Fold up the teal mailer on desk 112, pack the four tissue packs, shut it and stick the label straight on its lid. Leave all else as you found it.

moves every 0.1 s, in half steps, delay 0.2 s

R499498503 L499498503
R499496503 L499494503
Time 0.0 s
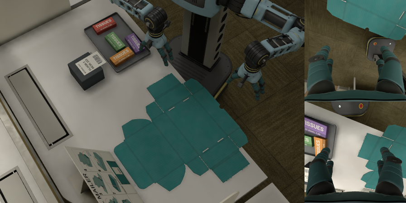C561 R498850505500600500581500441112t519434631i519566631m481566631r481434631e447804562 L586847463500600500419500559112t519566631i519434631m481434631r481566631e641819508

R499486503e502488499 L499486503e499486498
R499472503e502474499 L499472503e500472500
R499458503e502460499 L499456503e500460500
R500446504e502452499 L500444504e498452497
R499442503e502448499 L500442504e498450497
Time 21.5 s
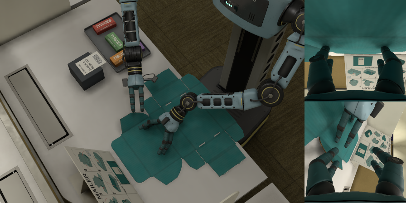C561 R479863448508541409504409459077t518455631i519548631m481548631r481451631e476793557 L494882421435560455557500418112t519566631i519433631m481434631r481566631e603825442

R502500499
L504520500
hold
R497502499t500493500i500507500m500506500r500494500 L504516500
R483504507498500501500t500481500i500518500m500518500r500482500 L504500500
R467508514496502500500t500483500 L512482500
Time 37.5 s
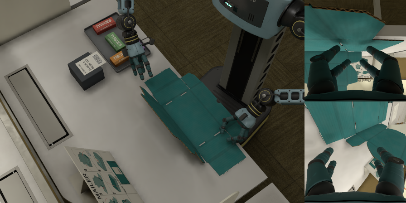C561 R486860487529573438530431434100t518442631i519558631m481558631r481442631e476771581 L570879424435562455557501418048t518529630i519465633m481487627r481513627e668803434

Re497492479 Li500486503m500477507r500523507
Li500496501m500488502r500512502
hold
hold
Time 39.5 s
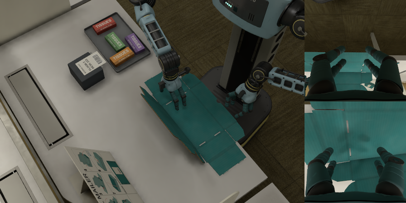C561 R517875464508599490554487417100t518442631i519558631m481558631r481442631e486810541 L581881456467592477558500418045t518530631i519470631m481469631r481531631e664809434

hold
hold
hold
hold
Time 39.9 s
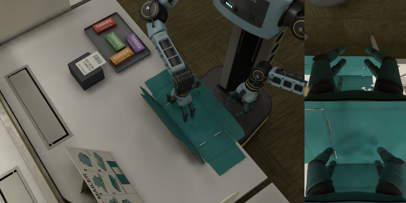C561 R523878456500600500557500418100t518442631i519558631m481558631r481442631e496811527 L583882457469593479557500418045t518530631i519470631m481469631r481531631e663810434

hold
R500498504
R501496506 L497500502
hold
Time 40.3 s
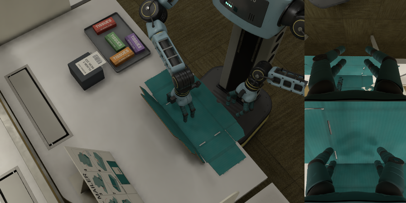C561 R523878456500600500557500418100t518442631i519558631m481558631r481442631e496811527 L582882457469593479557500418045t518530631i519470631m481469631r481531631e663810434

R501498506
L501500502
hold
hold
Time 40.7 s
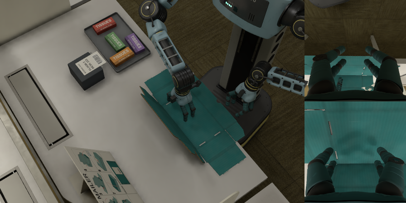C561 R523878456500600500557500418100t518442631i519558631m481558631r481442631e495811527 L582882457469593478557500418045t518530631i519470631m481469631r481531631e663810434

R497520506 L499528510
R492542509 L497556515500502500500
R492554509 L494570513
R494548506 L491562505
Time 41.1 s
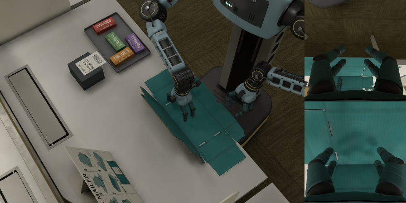C561 R523880457500600500557500418100t518442631i519558631m481558631r481442631e495812527 L582885458469593478557500418045t518530631i519470631m481469631r481531631e663810434

R500532504500500500500 L490534499
R500522504t500501500 L489506497502500499500
L489478493502500496500
L490462494
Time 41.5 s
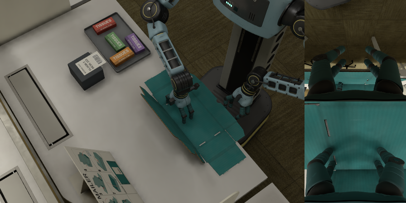C561 R522885457500600500557500418101t518441631i519558631m481558631r481441631e497814528 L581894459469593479557500418045t518530631i519470631m481469631r481531631e660816437

Rt500502500 L490452494504500495500
Rr500501501 L487450489503500494500
Rr500502501 L478446485503500494500
Rt501502501 L470444480503500494500
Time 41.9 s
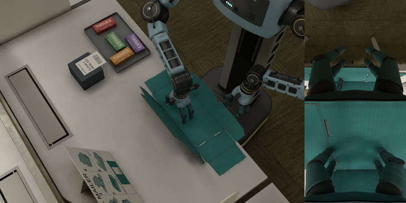C561 R522885457500600500557500418101t518441630i519558631m481558631r481441631e497814528 L579888458471594481557500418045t518530631i519470631m481469631r481531631e660814435

Rt501503501 L460446474507500489500m500500501
L452452468511500482500
L444460463515500478500
Rt500503501 L440468460518500476500
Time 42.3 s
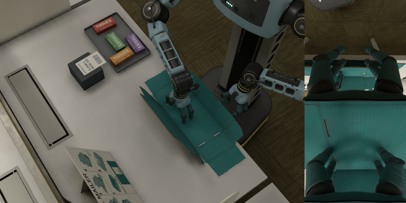C561 R522885457500600499557500418101t518441630i519558631m481558631r481441631e497814528 L576880455475595483557500418045t518530631i519470631m481469631r481531631e657813432

Rr500502501 L437480458517500477500r500500501
L436494456515500478500
L437510458514500480500
Rt500503502 L443522461512500481500
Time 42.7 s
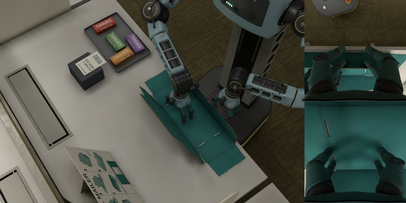C561 R522885457500600500557500418101t519441631i519559631m481558631r481442631e497814528 L566874448490599493557500418045t518530631i519470631m481469631r481531631e645815429

Ri500499501 L456524472m500499500
L471518482
L482512489500498500500
Rt501504501m500499501r500503501 L488514491m500498500
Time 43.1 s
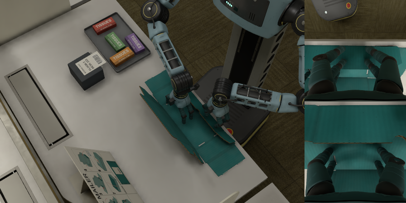C561 R522885457500600500556500417101t519441631i519559631m481558631r481442631e497814527 L559877443500600500556500417045t518530631i519470631m481469631r481531632e633817428

Rt500504501i500494502m500494502r500506502 L491512492r500499500
Rt500507501i500488502m500488502r500511502 Lm500496501r500499499
Rt500509502i500484503m500484503r500515503 L493512492
Lm500495502
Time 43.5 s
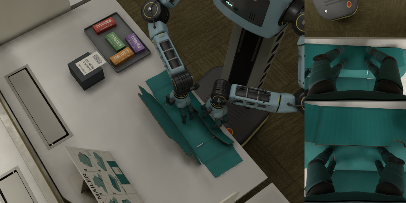C561 R522885457500600500557500418104t518441631i519561631m481559631r481441631e497814527 L557877443499600501556501417045t518530631i519470631m481471630r481531631e632818428

Ri500487502m500488502r500513502
Rt500506502i500490502m500491502r500510502 L495508496
Rt500505501i500492501m500492501r500508501 L507496505496498500500m500494502
Rt500504501i500494501m500494501r500506501 L522484515495498503500
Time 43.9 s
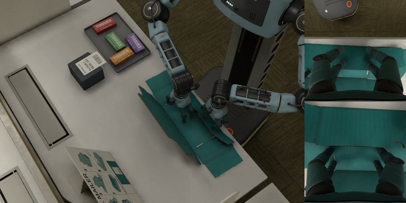C561 R523885457500600499557500418099t518442631i519557631m481556631r481443632e497814527 L557878442499600501556501417045t518530631i519470631m481471630r481531631e632818429

Rt500503501i500495501m500495501r500505501 L538480527491498508500m500494502
Ri500497501m500496501r500504501 L547482533489498513500m500495502
Rt500502501i500498501m500498501r500503501 L551492537487500517500
Ri500499501 L551504537486500520500
